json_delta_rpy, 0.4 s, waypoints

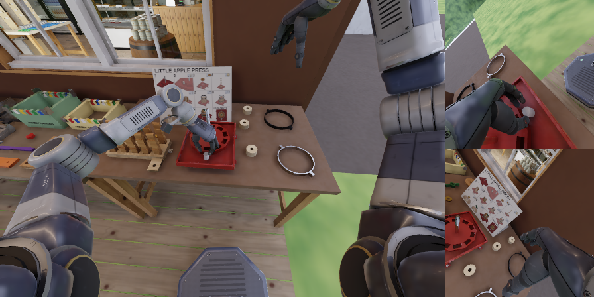R 601 -200 425, 0 0 -100, 94 35 0, 96, tips 15 -12 123, 21 106 124, 4 106 125, -13 107 122, -28 104 102. L 501 60 119, -2 6 -100, 23 97 6, 25, tips 15 -27 125, 24 -67 125, 6 -67 126, -10 -40 66, -21 -39 60. Base. Camera 112 -2 582, 65 -2 -76, -2 -100 0

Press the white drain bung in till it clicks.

{"left": {"position": {"x": -1.2, "y": -0.8, "z": -2.3}, "rotation": {"roll": -1.4, "pitch": -0.5, "yaw": 0.0}, "grip": 0.09, "thumb": {"thumb_x": 0.1, "thumb_y": -8.5, "thumb_z": 0.0}, "index": {"index_x": 0.0, "index_y": 8.0, "index_z": 0.0}, "middle": {"middle_x": 0.0, "middle_y": 9.6, "middle_z": 0.0}, "ring": {"ring_x": 0.0, "ring_y": 0.0, "ring_z": 0.1}, "little": {"little_x": 0.2, "little_y": -0.1, "little_z": 0.0}}}
